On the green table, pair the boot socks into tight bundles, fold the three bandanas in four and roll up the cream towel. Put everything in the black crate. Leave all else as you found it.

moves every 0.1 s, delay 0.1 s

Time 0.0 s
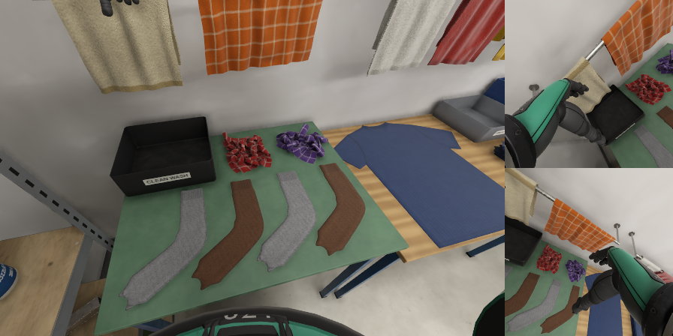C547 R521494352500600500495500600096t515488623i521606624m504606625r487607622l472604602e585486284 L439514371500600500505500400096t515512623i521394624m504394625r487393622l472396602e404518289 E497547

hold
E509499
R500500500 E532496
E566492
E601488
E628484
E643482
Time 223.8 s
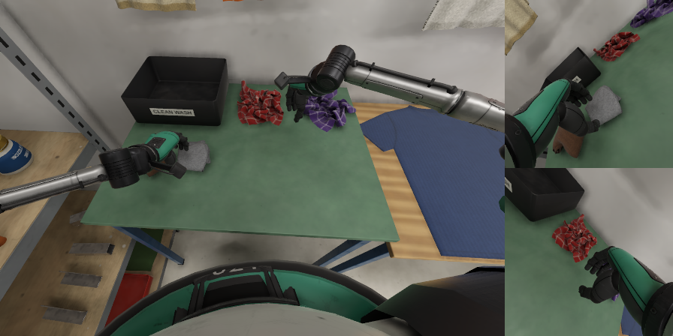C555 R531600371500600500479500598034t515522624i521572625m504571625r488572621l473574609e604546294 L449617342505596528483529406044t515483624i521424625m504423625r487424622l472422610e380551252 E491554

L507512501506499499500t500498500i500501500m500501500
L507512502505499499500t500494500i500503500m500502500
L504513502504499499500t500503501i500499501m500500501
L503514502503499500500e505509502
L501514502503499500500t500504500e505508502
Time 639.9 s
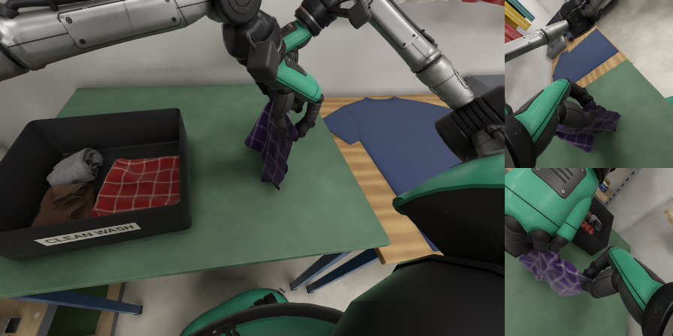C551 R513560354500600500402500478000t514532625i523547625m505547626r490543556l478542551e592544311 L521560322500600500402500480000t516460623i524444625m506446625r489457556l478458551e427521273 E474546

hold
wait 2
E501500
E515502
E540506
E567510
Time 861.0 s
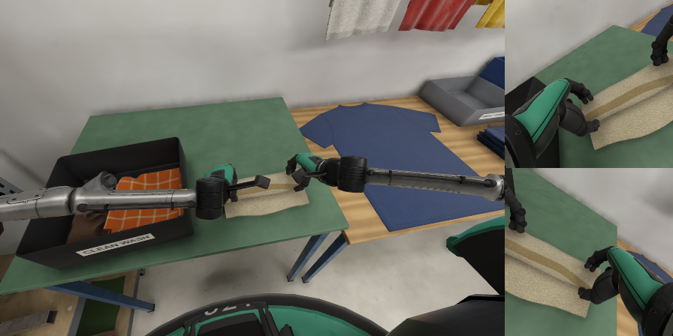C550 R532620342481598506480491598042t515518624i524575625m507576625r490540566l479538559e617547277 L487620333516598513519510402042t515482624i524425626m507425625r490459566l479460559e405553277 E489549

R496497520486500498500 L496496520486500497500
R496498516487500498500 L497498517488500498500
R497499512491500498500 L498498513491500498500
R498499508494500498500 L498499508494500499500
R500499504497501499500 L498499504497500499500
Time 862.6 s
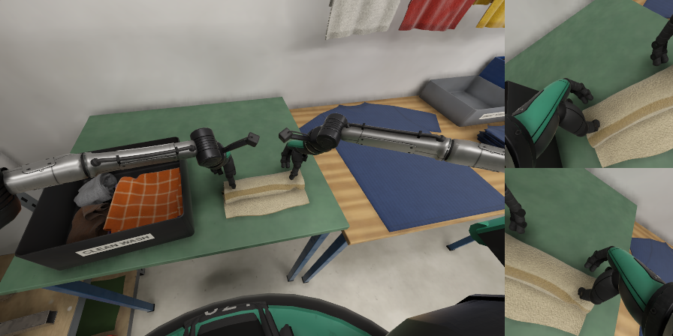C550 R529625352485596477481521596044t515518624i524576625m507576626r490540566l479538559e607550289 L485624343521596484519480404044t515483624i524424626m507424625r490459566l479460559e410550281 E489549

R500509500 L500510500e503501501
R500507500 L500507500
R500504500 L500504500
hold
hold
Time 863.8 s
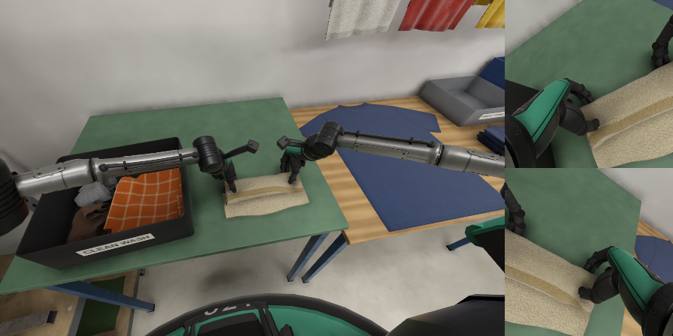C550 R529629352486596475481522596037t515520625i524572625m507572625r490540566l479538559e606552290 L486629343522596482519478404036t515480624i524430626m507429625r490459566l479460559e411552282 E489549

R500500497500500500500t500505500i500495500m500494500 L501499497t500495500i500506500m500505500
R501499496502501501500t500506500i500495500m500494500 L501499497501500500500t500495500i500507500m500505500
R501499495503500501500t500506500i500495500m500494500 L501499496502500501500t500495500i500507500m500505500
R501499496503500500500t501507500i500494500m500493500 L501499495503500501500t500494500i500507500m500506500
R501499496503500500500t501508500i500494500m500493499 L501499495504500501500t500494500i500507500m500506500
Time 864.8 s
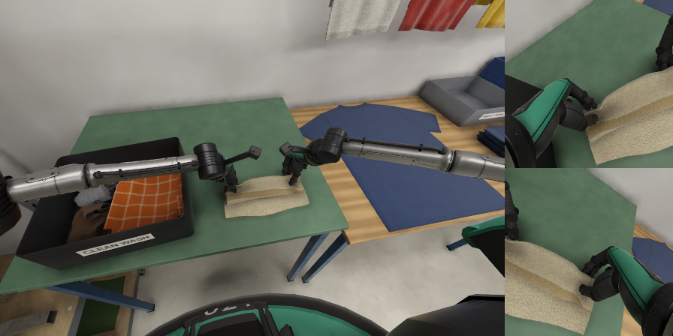C550 R530628348485597482481515597018t514524625i524557626m506557626r490540566l479538559e609551287 L486628340521597489519485403010t516471625i525448626m507443626r490459566l479460559e409552280 E489549

Ri500494500m500493499 L500500498502500500500m499507499
Ri500494500m500493499 Lt500497499m499508499
Ri499493499m500492499 Lt500495499m500506499
Rt501510498i499495498m499495497 Lt500488498i498506498m500505497
Rt501518496i498493497m499492495r500500498l500501499 Lt501481495i497509497m499508495r500500497l500500497
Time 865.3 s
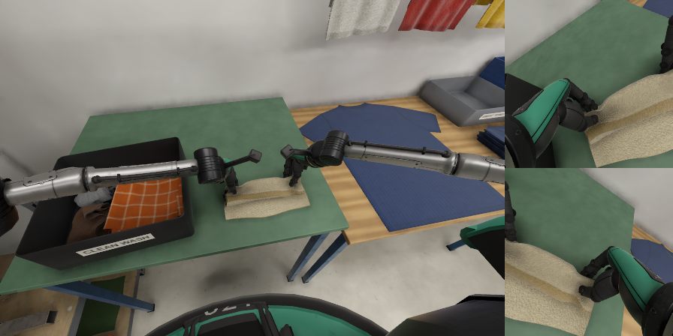C550 R530628348485598484481513597016t515522625i525552626m507553627r490540566l479538559e610551286 L486628339520598492519488403008t515472625i525451625m507448627r490459566l479460559e408553280 E489549

Rt502525494i497491496m498490494r500500497l501500497 Lt501476493i496510496m498510493
R500500500501500500500t502525494i497490496m498489494 Lr500500497
Rr500500497l501501497 L500501500r500500497l501499498
Rr500500497l501501497 Ll501499498
R501501500 Lr500500497l501499498
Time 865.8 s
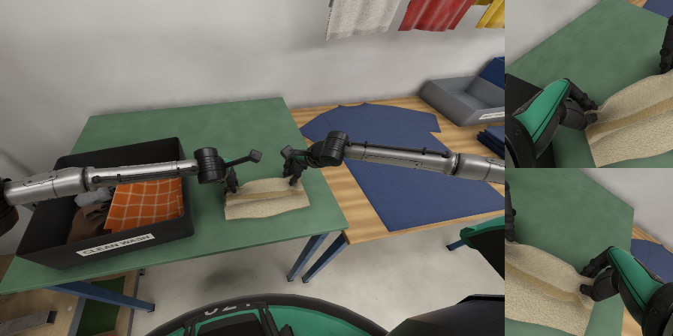C550 R530628348485598485480512597011t514526625i525551626m505552626r490540563l479539556e610551286 L486628339520598492519488403003t515468625i525452625m505448626r490459562l479460556e408553280 E489549

R501500500r500500497l500500498 L500500500r500500497l500500498
R501499500502500500500l500500498 L500498500502500501500l500500498
R501496500504500500500r500501497 L500496499504500501500r500499497l500500498
R501494499507500501500l500501499 L500494498506500502500l500499498
R501492498509500502500l500501499 L500492498508500502500
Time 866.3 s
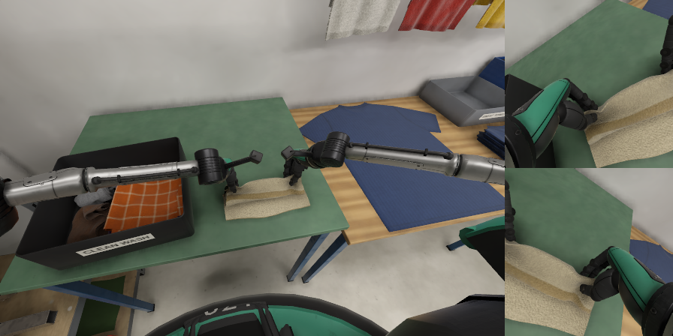C550 R530627348484598487481510598011t514526625i525551626m504552626r490540558l479540553e611550285 L486627339520598494519490402003t515468625i525452625m505448626r490459558l479459553e408553280 E489549

R500491497510500502500r499501499 L500491498510500502500r500499499l500499499
R501491497511500502500l500501499 L500491498511500502500
R500492497511500502500i496490496r500501499 L500492497512500502500r499499499e498499499
R501493496511500502500r500501499 L501492496512500503500
R501493496511500502500m501488494 L501493496511500503500
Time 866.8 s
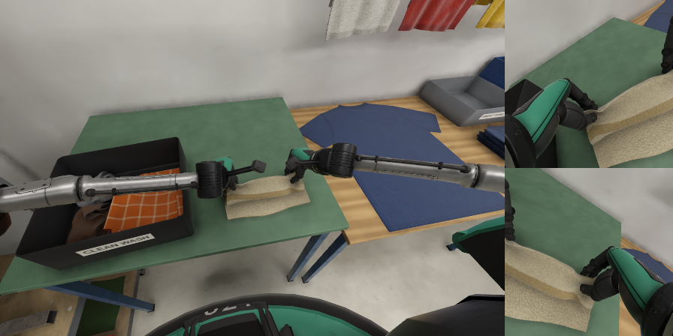C550 R530623347481598504481492598010t514526625i525551626m504552627r490542557l478541551e614549280 L486623339516598511519508402002t515467625i525452625m505448626r490458556l478458551e406553279 E489549

R501494495511500503500r500501499 L501494495511500502500
R500495494511500503500 L501495494511500502500
R501496494512500502500t503522494 L501496494511500502500
R501497494512500502500 L501498494511500502500
R501498494511500502500 L502498494511500502500
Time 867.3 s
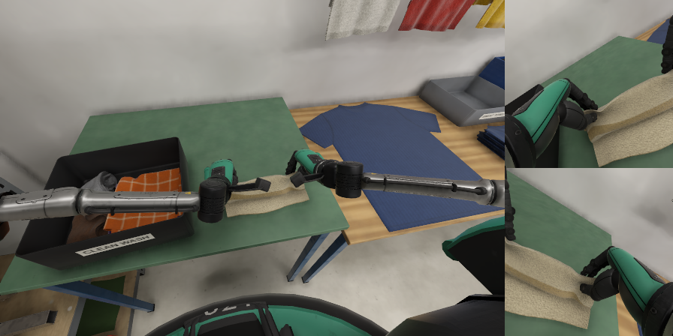C550 R531620346477595523482473594010t514527625i525552626m506553627r490543556l478541551e617549275 L487620337512595530519527406002t515467625i525452625m505448626r489458556l478458551e406555278 E489549

R501499494511500502500i496488496 L502499494511500503500
R501499494511500502500 L501499494511500503500
R501499493511500502500m499487493 L501499493511500502500e504506500
R501499493512500502500 L501499493511500502500e505505501
R501500493512500502500 L501500493512500502500
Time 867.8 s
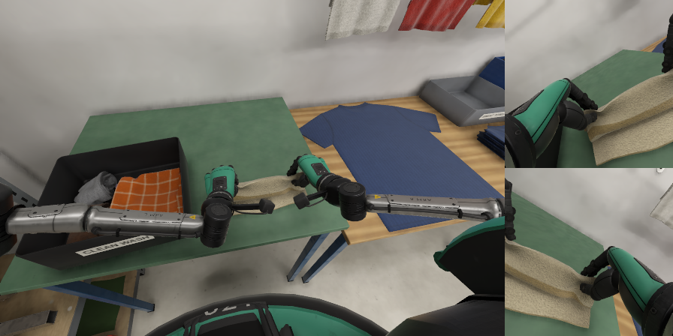C550 R531619343474588540483455588010t514528625i524552626m506553627r490543556l478541551e618550272 L487619335509588547517545413002t515467625i525452625m505448626r489458556l478458551e408559277 E489549

R501501494511500503500 L501501494512500503500
R501502494511500503500e499505499 L501502493511500503500
R501502494511500502500 L501502494511500502500
R502501493511500502500 L501502493510500502500
R502503490509500501500 L502503490508500502500
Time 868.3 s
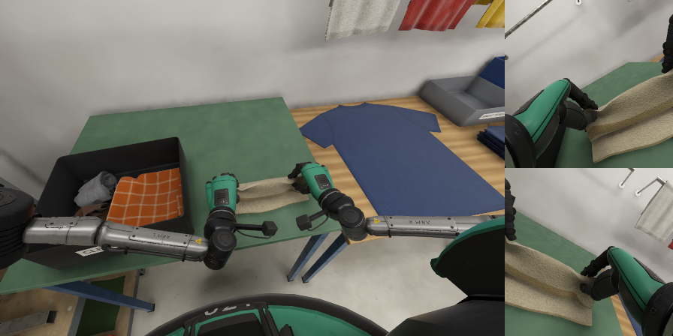C550 R531619341471577557485438577010t514528625i524552626m506553627r490543556l478541551e618553270 L488619332505577564515562423001t515466624i525452625m505448626r489458556l478458551e411563276 E489549

R502502488506500501500 L502502489506500501500t502482494
R502502488 L502503488e504504500
R502502488 L502502488
R502503489 L503503488
R502504489 L502504489
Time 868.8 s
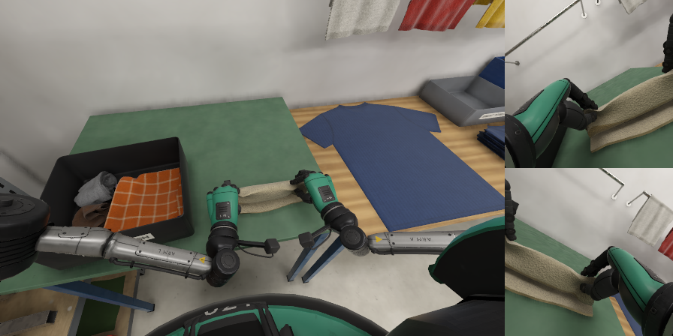C550 R532620335470571563486431571010t514528625i524552626m506553627r490543556l478541551e618554268 L489620327505571570514569429001t515466624i525452625m505448626r489458556l478458551e413566276 E489549

R502504489 L502504489499500500500
R502504489 L502504489
R502504489499500500500 L502505489499500500500e500508494
R502505490 L502505490e499510492
R502505491 L501505491e499510491
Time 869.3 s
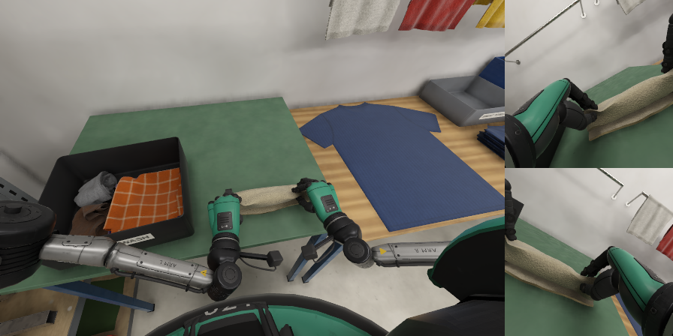C550 R533622330470572563486432572010t514528625i524552626m506553627r490543556l478541551e619554267 L490622321505572569514568428001t515466624i525452625m505448626r489458556l478458551e414569274 E489549

R502504494 L501503494e500507494
R501502496 L501502496
hold
R500500499 L500501499
hold
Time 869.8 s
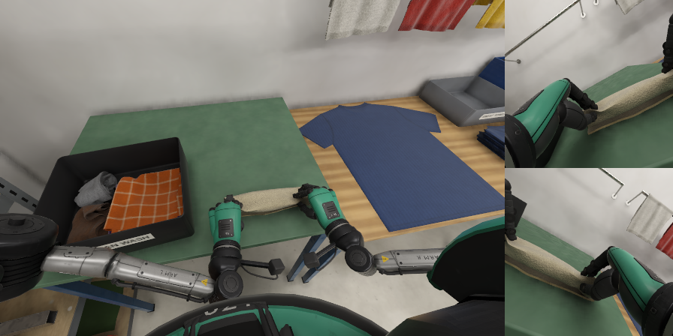C550 R534624327470572562486432572010t514528625i524552626m506553627r490543556l478541551e619555266 L490624318505572569514568428001t515466624i525452625m505448626r489458556l478458551e413572272 E489549

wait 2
R500500500500499500500t502519495i498491497m500490495r500500501l500500501 Lt501485495i497506498m501507496
Rt501507498i500506501m501504498r500499504l500500503 L499501499t501498498i500492501m502494498r500500502l500500502
R501501499t501493500i500518501m500519499r500498508l501498507 L500502498t500512500i500477501m501481499r501502505l501503505
R501502498t500489499i501522499m499519498r500499506l500499505 L500502497t500517500i500473500m500480499r501502509l501502504
R501502497496500499500t500487500i499522497m499520498r500499503 L501501497496500499500t500518501i499475498m499479500l500501503
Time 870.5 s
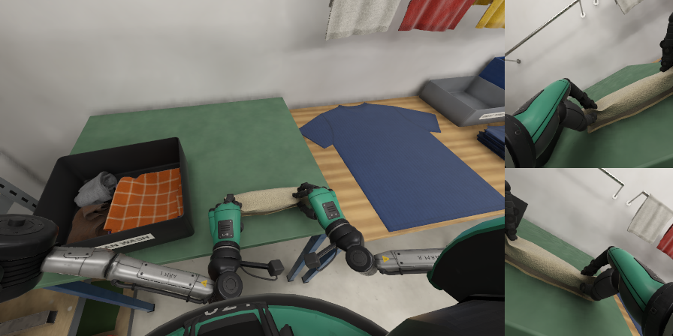C550 R534624327469572562486432572017t515527625i525558628m507560627r490541560l478541554e619555266 L490624318505572569514568428011t515468624i525445627m507440625r490458558l478459553e413572271 E489549

R500501497492500498500t500492500i499513498m499511499r500500502l500500502 L500500498492500498500t500509500i499487498m500490500l500500502
R500499498488500497500t500498500i499505499m500504500 L500499499488500497500i499496500m500496500r500500502
R500498498485500497500r500500502 L500498498485500497500m500501500l500500502
R501498498485500498500i500499500 L501498497485500497500e492492501
R500498497487500498500r500499501l500499501 L500498497487500498500t500499500l500500502
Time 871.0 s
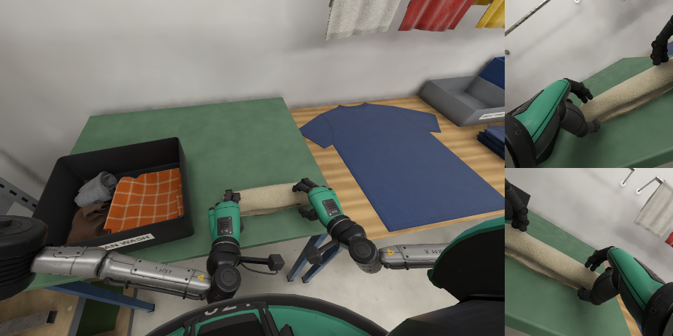C550 R535625325472582550484444581047t515516624i524578625m506578625r490541565l478540558e621550266 L491625316507582557516556419047t515484624i523422625m506422625r490460566l478460557e410571271 E489549

R500498498490500498500 L501499498490500498500l501501502
R500499497491500498500 L500499498491500498500
R501499497492500498500 L500499498492500498500
R500499497493500499500 L500499497493500499500
R501499498495500499500 L501499497495500499500
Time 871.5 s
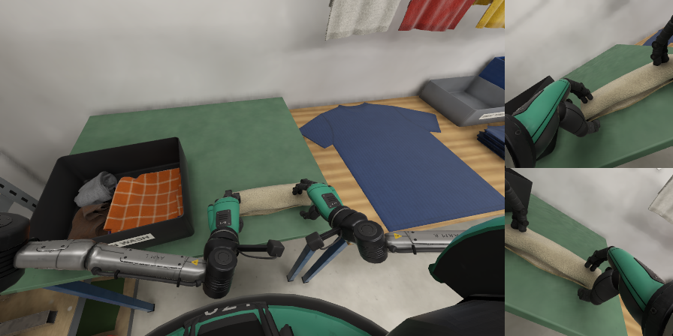C550 R535625323475590534482461590046t515516624i524577625m506577625r490540566l478539559e622546266 L491625315510590541518539410046t515483624i523422626m506423625r491460566l479461560e407568270 E489549

R500499498497500499500 L501500498496500499500
R500499499498500500500
hold
hold
R500498500499500499500t500497500i500503500m500503500 L499498500499500500500t500503500i500497500m500497500
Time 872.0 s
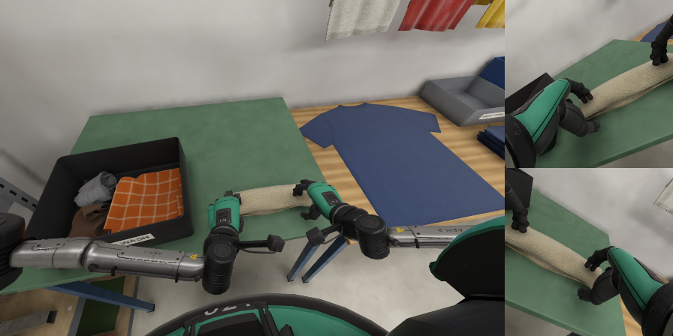C550 R535624322475592529482466592046t515516624i524577625m506577625r490540566l478539559e622544266 L491625314512593536518534408046t515483624i523422626m506423625r491460566l479461560e407568270 E489549

R499497501498500499500t500491500i500508500m500509500 L498496500498500500500t500509500i500492500m500492500
R498494502496500499500t500486500i500514500m500514500 L497493501496500500500t500514500i500487500m500486500
R497493502494500499500t500486500i500514500m500514500 L497492502494500499500t500514500i500486500m500486500e494490503
R497492505493500498500i500509500 L496491505493500499500
R497492507492500498500 L497492508492500498500
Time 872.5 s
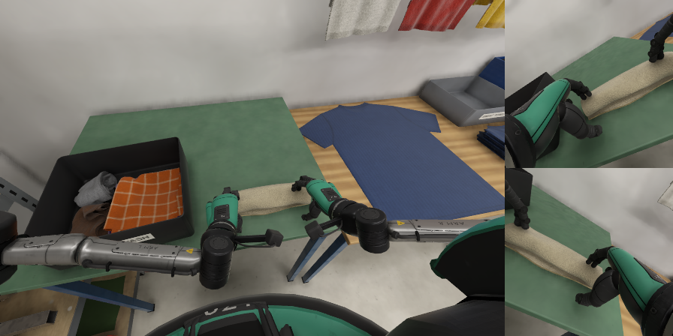C550 R534623323477594524481471594072t515503624i524591625m506591625r490540566l478539559e622543266 L490623314512594531519529406071t515496624i523410626m506409625r491460566l479461560e405566271 E489549

R497493509492500498500m500501500 L498494509492500498500m500499500
R498495510493500499500 L498495510493500499500
R498497511494500499500 L498497511493500499500
R498498511493500499500 L498498512493500499500
R498498512493500499500 L498499512493500498500
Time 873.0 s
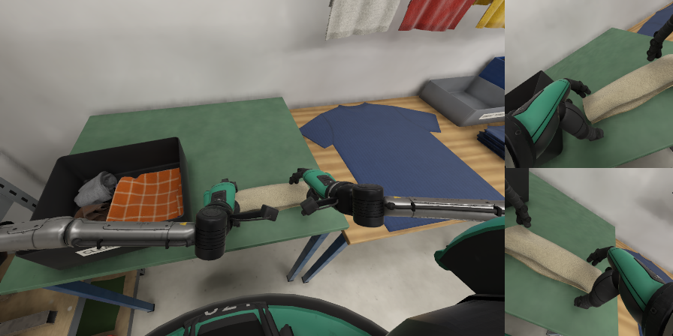C550 R533620327479597512480484597080t515499624i524594625m506595625r490540566l478539559e622543268 L489620318514597519519516403080t515501624i523405626m506406625r491460566l479461560e403562272 E489549

R498499512493500499500 L498498511494500498500
R498499510494500499500 L497499510494500499500
R498499509495500498500 L498499509495500499500
R499499507496500499500 L498500507496500499500e500494503
R499500505 L499499505497500499500
